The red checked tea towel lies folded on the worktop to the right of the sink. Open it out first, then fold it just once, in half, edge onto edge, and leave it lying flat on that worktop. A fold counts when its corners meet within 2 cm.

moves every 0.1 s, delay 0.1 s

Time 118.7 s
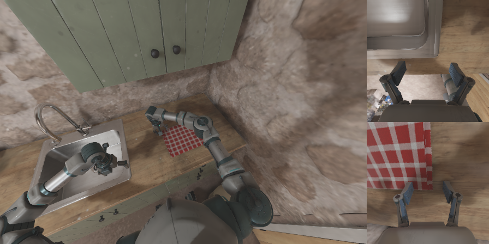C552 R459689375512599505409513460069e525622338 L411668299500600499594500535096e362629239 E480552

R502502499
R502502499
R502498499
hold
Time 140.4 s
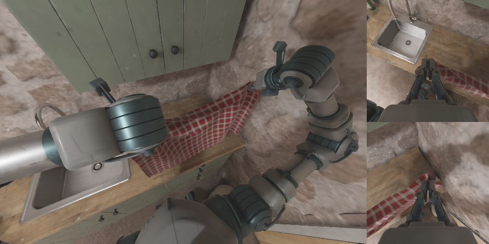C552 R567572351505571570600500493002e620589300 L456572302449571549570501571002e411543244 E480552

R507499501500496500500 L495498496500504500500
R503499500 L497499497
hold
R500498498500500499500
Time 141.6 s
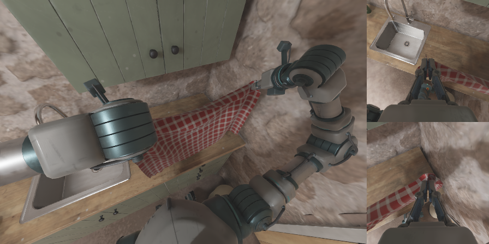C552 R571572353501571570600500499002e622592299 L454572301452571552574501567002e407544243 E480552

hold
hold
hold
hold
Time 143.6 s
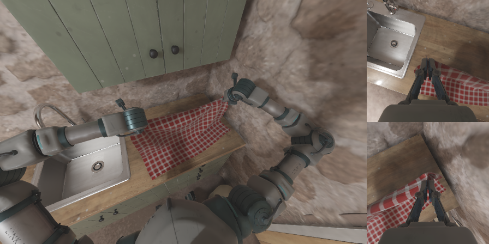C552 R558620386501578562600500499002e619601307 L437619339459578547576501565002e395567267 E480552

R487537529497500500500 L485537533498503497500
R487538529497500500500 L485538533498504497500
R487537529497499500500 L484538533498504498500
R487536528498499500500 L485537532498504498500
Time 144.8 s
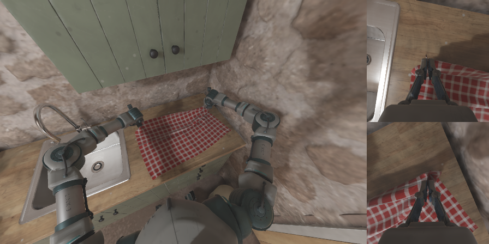C552 R542672424498587549600500503002e590610333 L418672381473587541585501553002e399604288 E480552

R490524520500498500500 L490526520500504499500e519528513
R491522518501498500500 L491522519500503500500e521529512
R493518514501498500500 L493520515501502500500
R494512511501498500513 L494512511501502501513
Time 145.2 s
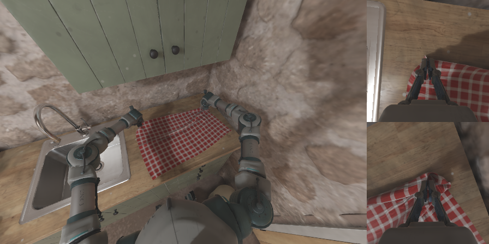C552 R538685434497588547600500506002e577617338 L414684390477588541587500548002e406615293 E480552

R499505506 L493505503
R505499502500500500525 L492498497501500500526
R508498501500500500500 L492497495
R507498501500500500521 L492498495501500500520
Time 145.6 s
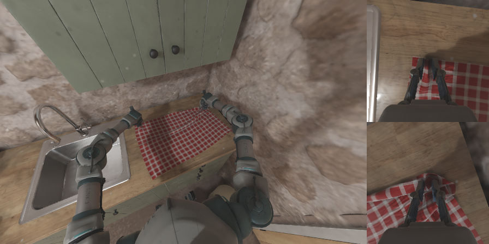C552 R538688438496588547600500508024e572621339 L411688393477588542588501547025e408619294 E480552

R508498502 L492498495
R507499501501500500519 L492498495500500500519
R507499501 L491499496
R506499501 L493500496
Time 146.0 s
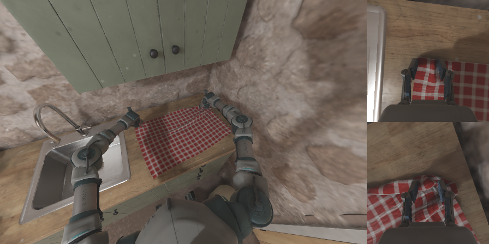C552 R541689439495588548600501508052e572622339 L408688392477588543588500547053e405618292 E480552

R503498500 L496499497
R501497498500500499500
hold
hold
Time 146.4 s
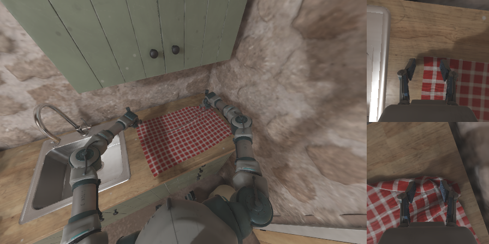C552 R543689440496588548600500508057e572623339 L406688391477588542588500547058e404619292 E480552

hold
hold
R499485497 L501490495
R500472496 L502481491
R504463490499502501500 L505473484499497498500
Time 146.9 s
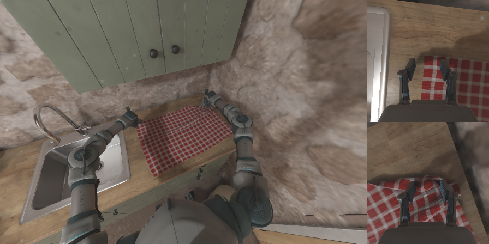C552 R543685440496588548600500508057e572622339 L407686390477588542588500547058e404617291 E480552

R507462483496504502497 L509472477498493495500
R513470476492507505500 L511477475497486490500
R518481470488511507500 L511485476494478485497
R520488468486513507500 L511490477493474484500
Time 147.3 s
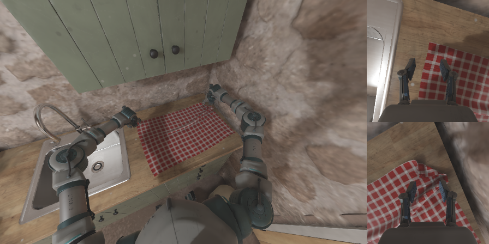C552 R548672433495591541600505500054e581613337 L411676382480591536579493561058e398609288 E480552

R520492468485515507500e512493494 L511493478493473485500e502501502
R520494466486516506500 L511495477494473486500e499500499
R520496463487517504497 L512497474494472487497e497498497
R520499460489520503500 L512499472494472489500
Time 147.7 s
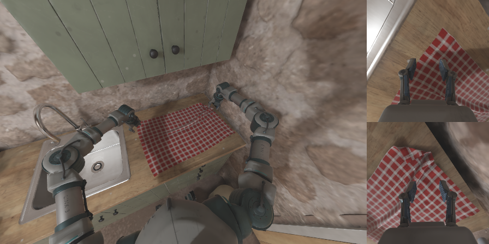C552 R557669419494597523596512476054e590610332 L416673372489597522546486588053e395607286 E480552

R520501460491523502495 L511500472494471492500
R519506461491524501500 L511503472494472494500
R518509462492525501500 L511504473494474494497
R517511463492525500500 L509505474495475495500
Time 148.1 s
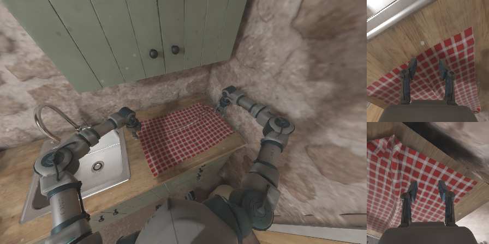C552 R566671403497599511582509443049e602609325 L421675361494599510503490599050e392606284 E480552

R517512463493524500500 L509505475495476495500
R516514464494521500500e517503484 L509504476496479496500
R514516466495518500500 L508504479496483497500
R512517471496513500497 L506504483497488498500
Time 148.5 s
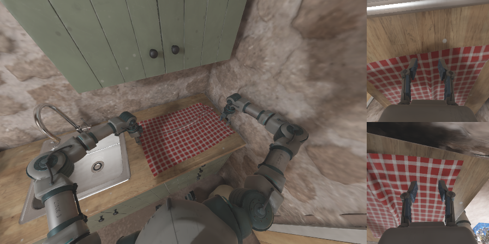C552 R573677388500600503558503419049e612611317 L425677351498600502469497595049e389606281 E480552

R510519475497507500497 L504504487498493499500
R507519482 L503502492499497499500
R504517488 L502501495
R502514492 L500500497
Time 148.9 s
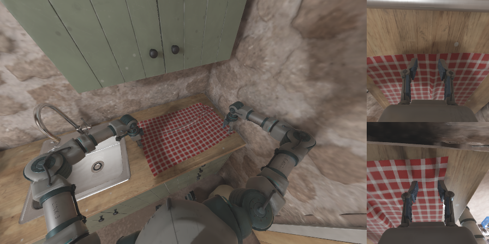C552 R578686379500600500550500413046e618614311 L427679346500600500460500592049e387606280 E480552

R500509495
L499499498
hold
R500501498
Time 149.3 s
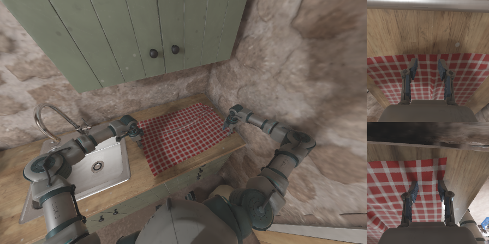C552 R578689378500600500550500414046e619615311 L428679346500600500460500592049e387606280 E480552

hold
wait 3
L500498500
hold
hold
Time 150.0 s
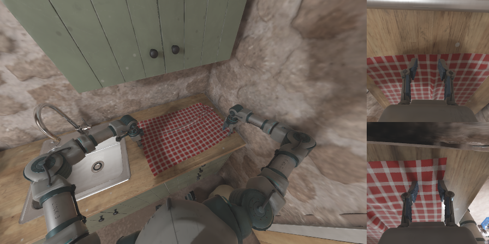C552 R578689378500600500550500414046e619615311 L428679346500600500460500592049e387606280 E480552

L500499499
hold
R500501495500501500500
R501501489500503500500
R502501482500504500500
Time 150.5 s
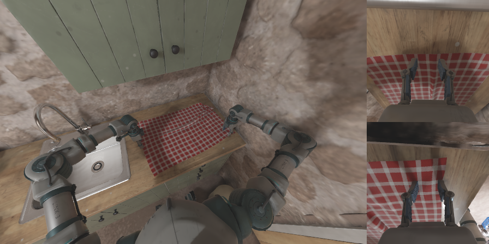C552 R578689377500600500549500413046e619616310 L428679346500600500460500592049e387606280 E480552

R503501476500504500500
R504501474499504500500
R504501476499504500500
R503501480499504500500
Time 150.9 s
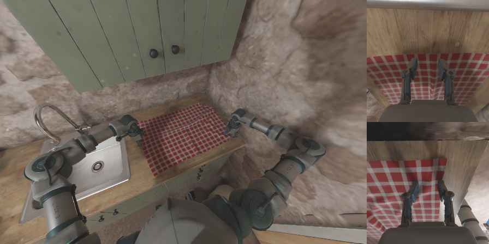C552 R580689368500600501544501410046e624617304 L428679347500600500460500592049e387606280 E480552

R502500484499503500500
R501494490
R500484496500501500500
R497476505
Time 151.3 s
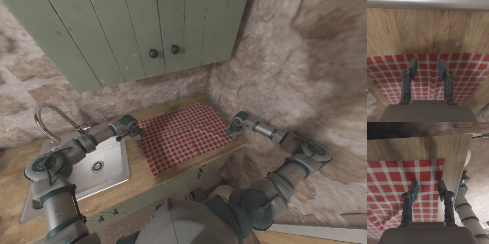C552 R581688363500600500541500409046e627618298 L428679347500600500460500592049e387606280 E480552

R495476514
R493480524
R492484532e479488530
R490488538e474487535
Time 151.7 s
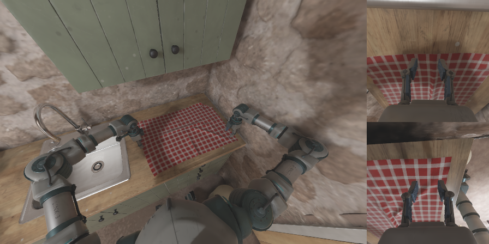C552 R578679372499600500540500408046e624616303 L428679347500600500460500592049e387606280 E480552

R488492543500500499500
R488496543
R488499542
R489501538
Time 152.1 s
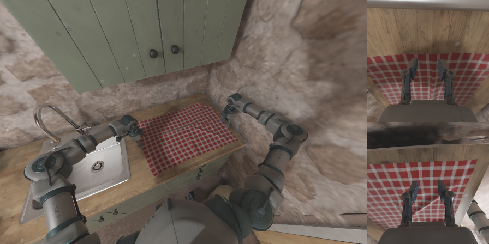C552 R573677390500600499540499408046e612611317 L428679346500600500460500592049e387606280 E480552

R489502533
R491503527
R493504522
R495503514
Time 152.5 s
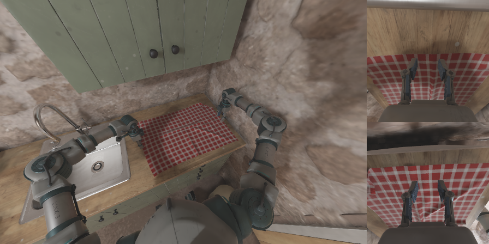C552 R569679404500600499540499408046e598612328 L428679346500600500460500592049e387606280 E480552

R497501505
hold
hold
R500497498501500500500
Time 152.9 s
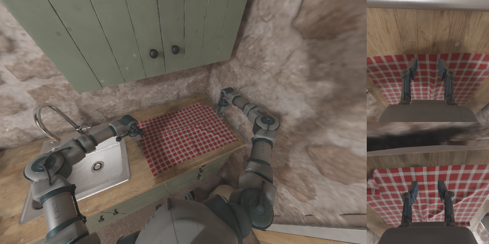C552 R568680407500600499540499408046e594613331 L428679346500600500460500592049e387606280 E480552

hold
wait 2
R500498498
R501498499
hold
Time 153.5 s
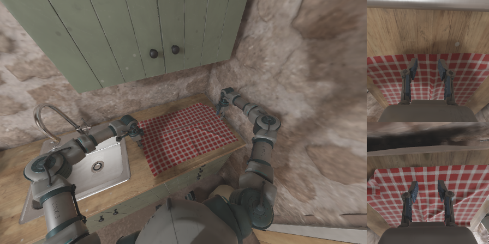C552 R568680407500600500540500408046e594613331 L428679346500600500460500592049e387606280 E480552

hold
hold
R507505505 L499505502
R514512511 L499513504
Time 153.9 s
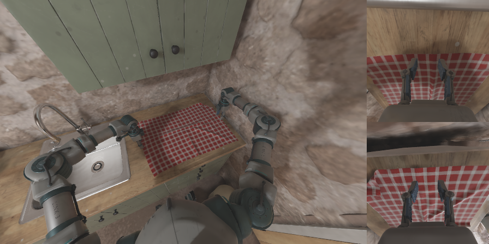C552 R568680408500600500540500408046e594613331 L428680346500600500460500592049e387606280 E480552

R512517510 L500519504
R506518505 L500519502
R502515500 L499516499e506507506
R500509497 L499511498501500500500e504503503
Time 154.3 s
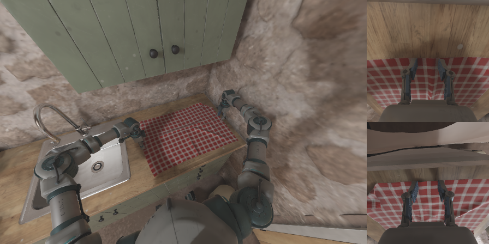C552 R573689412499600499540500408046e589618333 L428688348500600499460501592049e389611281 E480552

R499503497 L500504498e503504503
L499502498500500500497
L499502499500500500496
L499502499500500500509
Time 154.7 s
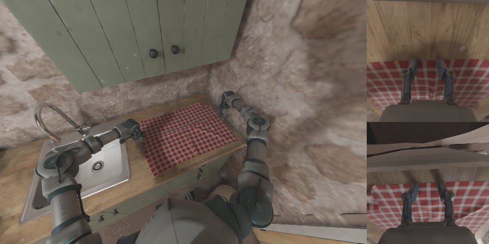C552 R573690413499600500540501408046e588619335 L428689349500600500460500592046e389611283 E480552

hold
hold
R499501499500500499490 L499502499500500500490
R499501499500500499490 L499501499500500500490
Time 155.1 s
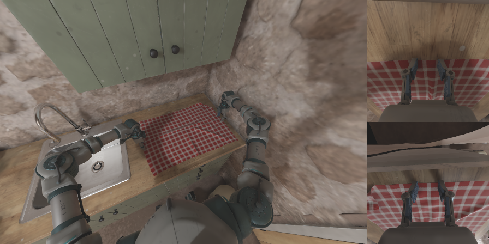C552 R573690413499600500540500408046e588619335 L428689349500600500460500592047e389611283 E480552

R499501498500500500490 L499501499500500500490
R500501498500500500490 L499502499500499500490
R500501498500500500490 L499502499500500501490
R500502498500500500490 L499503499500501501490
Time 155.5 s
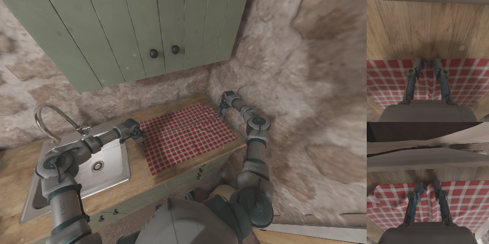C552 R573689413500600500540501408027e588619335 L428689349500600500460500592028e389611283 E480552

R499502498500500499490 L499503499500500500490
R499503499500500499490 L499504499500499500490
R499503499500500500491 L499504499500500500491
R499503499499500500495 L499504499500500500492
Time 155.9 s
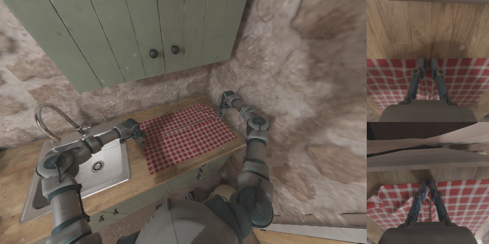C552 R573689413500600500540501408007e588619335 L428689349500600500460500592014e390611283 E480552

L499504499500500500495
hold
R500502498
hold
R500500498 L498501498
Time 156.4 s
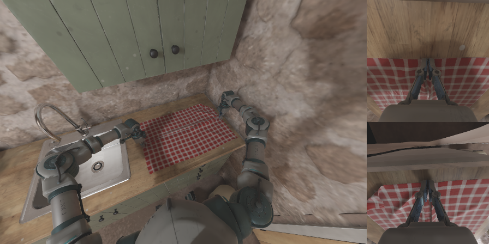C552 R573689413500600500540500408002e588619335 L428689349500600500460500592003e389611283 E480552

R501490498502500500500 L498490498501500501500
R502477498504500501500 L497476497503500502500
R502461498507500503500 L496461496507500503500
R500453498509500504500e520479488 L494453496510500504500e494487494
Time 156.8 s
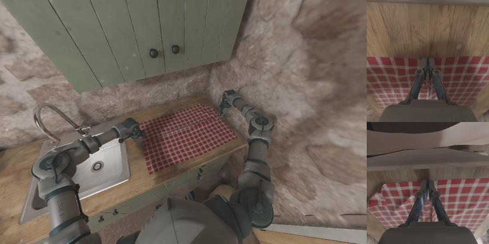C552 R574685412499600503540503409002e592617332 L428685348499600502460497592003e388608280 E480552

R493452501513500506500e519481487 L488452500513500505500e490474485
R486456505515500507500e519487486 L482456504516500506500e491470483
R483459508516500507500 L481459508517500507500e492476484
R484463510517500507500 L483464510516500507500e494484487
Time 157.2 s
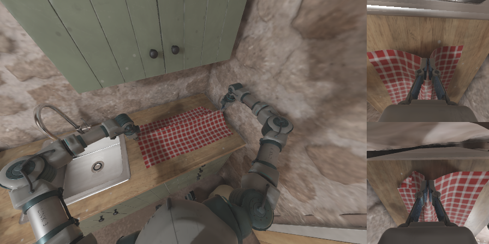C552 R571666414490597521539523411002e602609325 L423665349491597522461476589003e382597273 E480552

R485460514517500508500 L485461514517500507500e497484489
R487459516517500508500 L487458517517500507500
R489457519517500507500 L489457519516500507500
R490458521516500506500 L490458521515500507500
